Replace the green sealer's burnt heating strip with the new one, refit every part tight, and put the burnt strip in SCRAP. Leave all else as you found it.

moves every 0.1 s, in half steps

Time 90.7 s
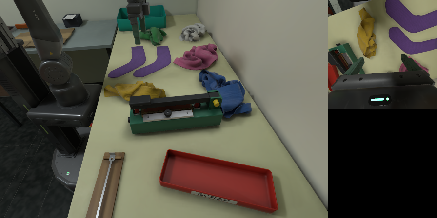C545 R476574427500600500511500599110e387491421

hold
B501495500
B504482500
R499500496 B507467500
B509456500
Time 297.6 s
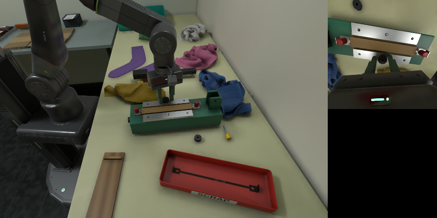C545 R500611370500600500410500457034e426501391

R498500500500396500466
R498500500500434500500
hold
hold
hold
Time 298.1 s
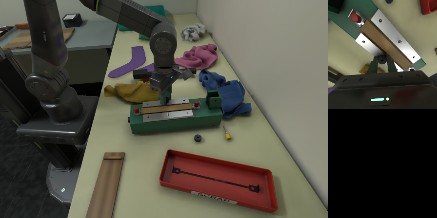C545 R500611370500600500441500419024e427501391

hold
R498498500500508500500
R498498500500546500500
R498498500500588500500
R498498500500608498500
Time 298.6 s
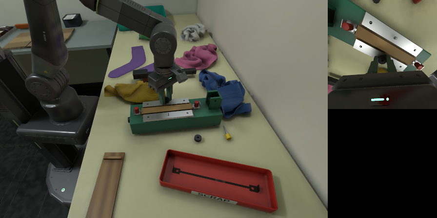C545 R500611370500600500418500443023e427501391

R498498500500612498500
R500498500500612500500
R500498500500612500500
R500498500500614500500
R500498500500614500500
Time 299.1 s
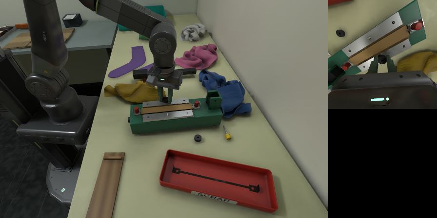C545 R500612370500600500410500544023e426501391

R500498500500612500500
R500498500500612500500
R500498500500612500500
R500498500500612500500
R500498500500612500500
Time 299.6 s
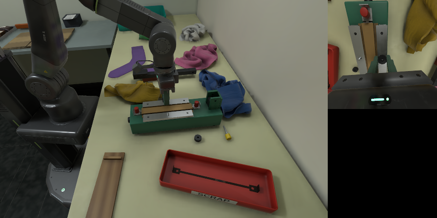C545 R500612370500600500494500600023e426501391

R500498500500614500500
R500498500500614500500
R500498500500612500500
R500498500500612500500
R500498500500612500500
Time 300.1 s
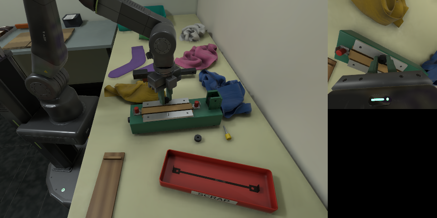C545 R500612370500600500584500554023e426501391

R500498498500612500500
R500498498500612500500
R500498498500612500500
R500498500500614500500
R500498500500614500500
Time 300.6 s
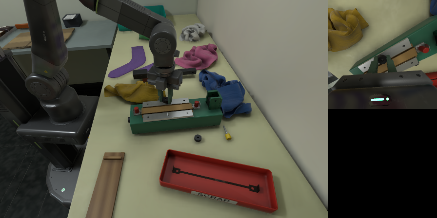C545 R500612370500600500588500453023e426501391

R498498500500612500500
R498498500500612500500
R498498500500604500500
R498498500500566500500
R498498500500524500500
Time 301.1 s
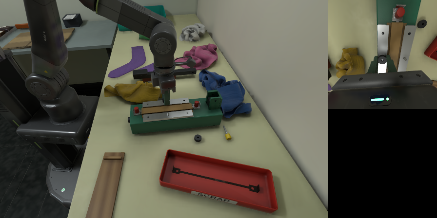C545 R500612370500600500517500401023e427501391

hold
hold
R498498500500500500511
hold
hold
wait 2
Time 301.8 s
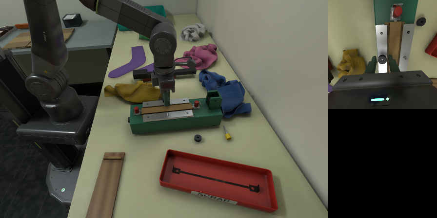C545 R500612370500600500515500401034e427501391

hold
R498498500500474500500
R498498500500430500500
R498498500500398500500
R498500500500388500500
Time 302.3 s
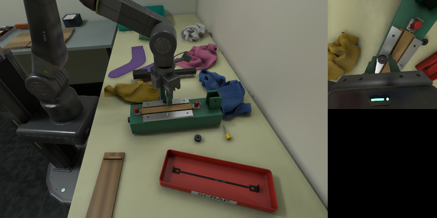C545 R500612370500600500565500424034e426501391

R498500500500388500500
R500498500500388500500
R498498500500388500500
R498498500500388500500
R498498500500388500500
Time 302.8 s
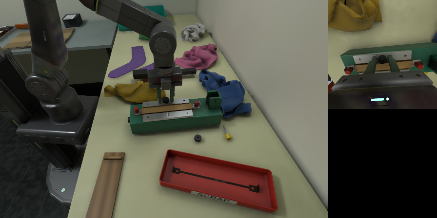C545 R500612370500600500598500519034e426501391

R498498500500388500500
R498500500500388500500
R498500498500388500500
R498498498500388502500
R498498500500388500500
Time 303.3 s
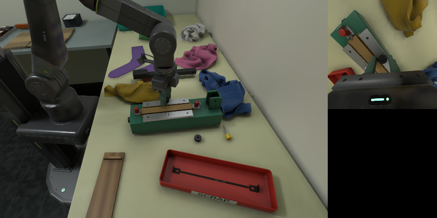C545 R500612370500600500532500595034e426501391

R498500502500386500500
R498498500500386500500
R500498500500388500500
R498498500500388500500
R498500500500388500500
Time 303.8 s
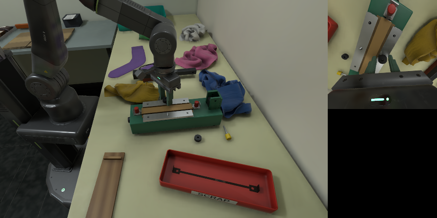C545 R500612370500600500433500574034e426501391

R498498500500388500500
R498498500500388500500
R498498500500388500500
R498500500500388500500
R498500500500388500500
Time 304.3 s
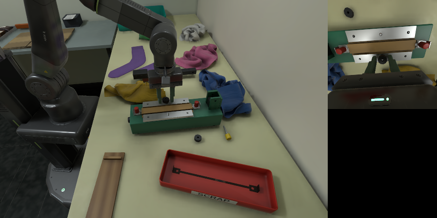C545 R500612370500600500402500478034e427501391

R498498500500388500500
R498498500500388500500
R498498500502412500466
R498498500502456500500
hold
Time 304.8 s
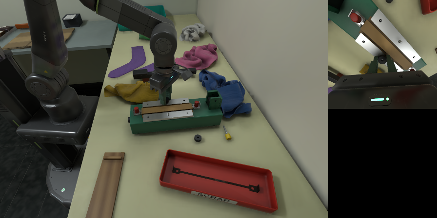C545 R500612370499600501442500419023e427501391

hold
hold
hold
R500498500500526498500
R500498500500570498500
R500498500498602498500
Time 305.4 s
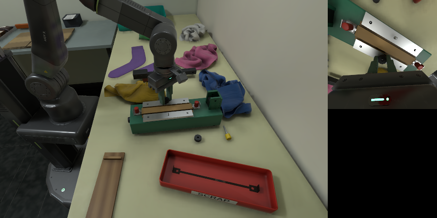C545 R500612370500600501424500435023e427501391

R500498500498612500500
R500498500498612500500
R500498500498612500500
R500498500498612500500
R500500500498612500500
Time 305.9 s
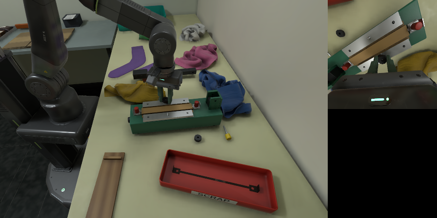C545 R500612370500600500410500544023e426501391

R500498500500612500500
R500498500500612500500
R500498500500612500500
R500498500500614500500
R500498500500614500500
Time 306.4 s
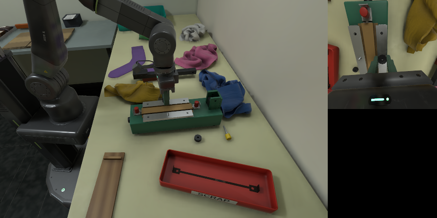C545 R500612370501600500495500600023e426501391

R500500500500612500500
R500498500500612500500
R500498500500612500500
R500498500500612500500
R500498500500612500500
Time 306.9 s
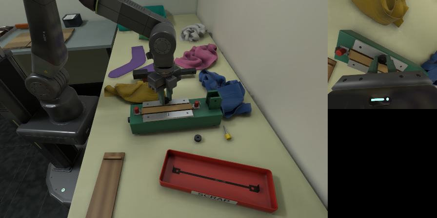C545 R500612370500600500578500563023e426501391

R500498500500612500500
R500500500500612500500
R500498500500614500500
R500498500500614500500
R500498500500612500500
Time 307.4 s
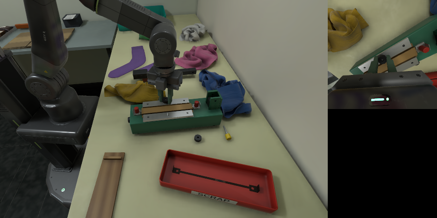C545 R500612370500600500588500453023e427501391

R500498500500612500500
R500498500500612500500
R498500500500612500500
R498498500500588500500
R498498500500542500500
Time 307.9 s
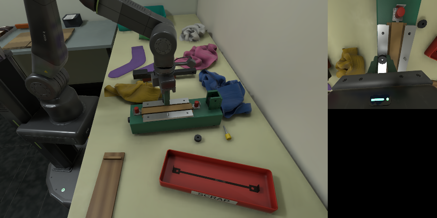C545 R500612370500600500517500401023e427501391

R500498500500510500500
hold
hold
R500498500500500500511
hold
hold
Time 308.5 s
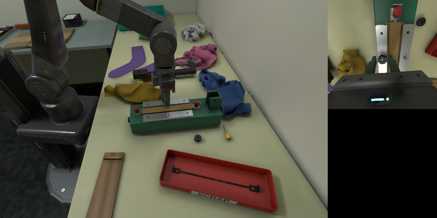C545 R500612370500600500515500401034e427501391

R498500500
R496500501500474500500
R498500500500430500500
R498498500500398500500
R498498500500388500500
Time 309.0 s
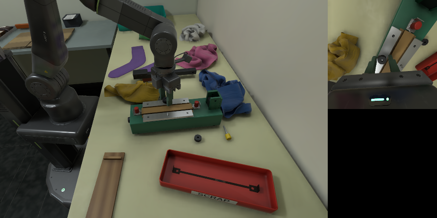C545 R500612370500600500557500418034e427501391

R498498500500388500500
R498498500502388500500
R498498500502388500500
R498498500500388500500
R498500500500388500500
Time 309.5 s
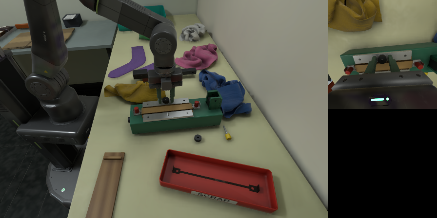C545 R500612370500600500600500509034e427501391

R498500500500388500500
R498498500500388500500
R498498500500388500500
R498498500500388500500
R498500500500386500500
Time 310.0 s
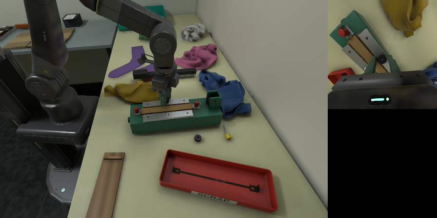C545 R500612370500600500542500591034e427501391

R498498500500386500500
R498498500500388500500
R498498500500388500500
R498500500500388500500
R498500500500388500500
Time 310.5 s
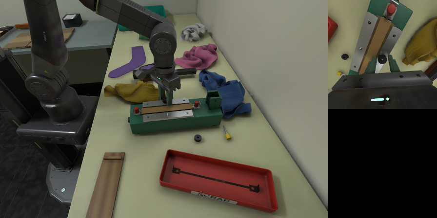C545 R500612370500600500433500574034e427501391

R498498500500388500500
R498498500500388500500
R498498500500388500500
R498498500500388500500
R498498500500388500500
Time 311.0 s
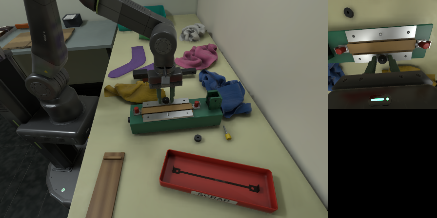C545 R500612370500600500402500478034e427501391

R498498500500388500500
R498500500502386500500
R498500500502412500466
R500498500500458500500
hold
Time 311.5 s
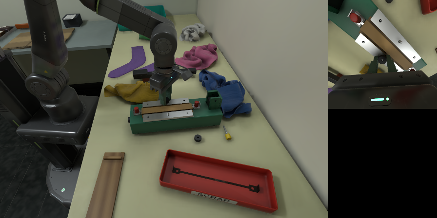C545 R500612370499600500441500419024e427501391

R498498500
hold
hold
R498498500500526498500
R498498500500572498500
R498498500500604498500
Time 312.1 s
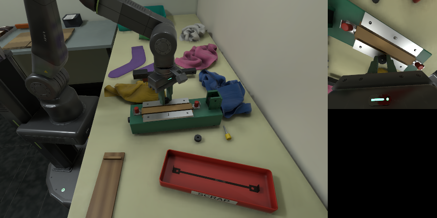C545 R500612370500600500417500445023e427501391

R498498500500614500500
R498498500500614500500
R500498500498614500500
R500498500498616500500
R500498500500616500500
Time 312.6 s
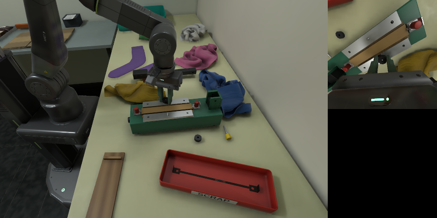C545 R500612370500600500412500547023e427501391

R500498500500616500500
R500498500498614500500
R500498500498614500500
R500498500500616500500
R500500500500616500500
